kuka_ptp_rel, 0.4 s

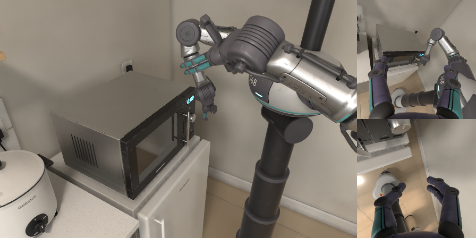R joints 106 30 -2 129 65 40 60, 123 -317 1071, -31 -39 -87, -75 -46 48, 32, tips 0 -22 96, 8 21 97, -8 21 97. L joints 122 62 87 101 -23 -60 70, 315 106 1493, 9 -92 -37, -88 -25 41, 83, tips 0 50 96, 8 -49 97, -8 -49 97. Torso joints 615. Camera 495 598 1671, -21 -82 -54, -97 24 1

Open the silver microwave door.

R: PTP_REL {A1 -5.26, A2 -7.03, A3 8.39, A4 1.65, A5 -6.55, A6 16.39, A7 19.65}
R: GRIP(31.8)
